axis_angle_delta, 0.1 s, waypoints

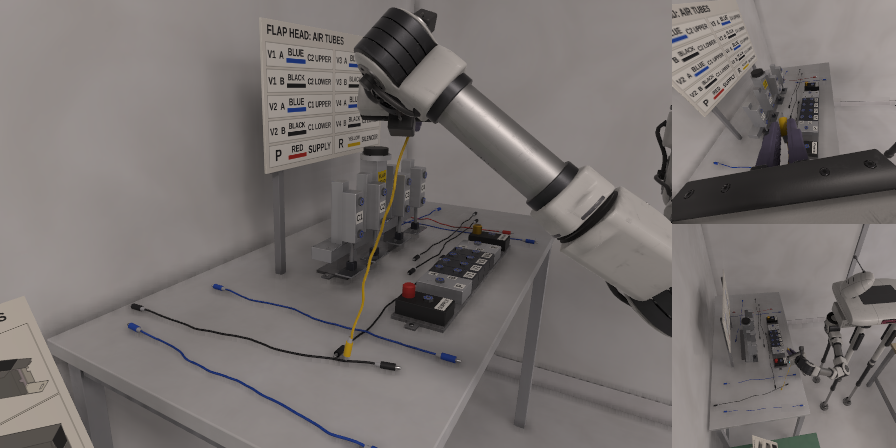R 630 236 1248, 29 -88 -38, -95 -31 0, 11. Base. Camera 350 891 1300, 50 -82 -28, -85 -53 1

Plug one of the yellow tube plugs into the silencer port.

position: -1.3 -1.1 1.7; rotation: -0.30 -0.02 -0.95 4.4; gripper: 0.0
base: 0.0 0.0 0.0
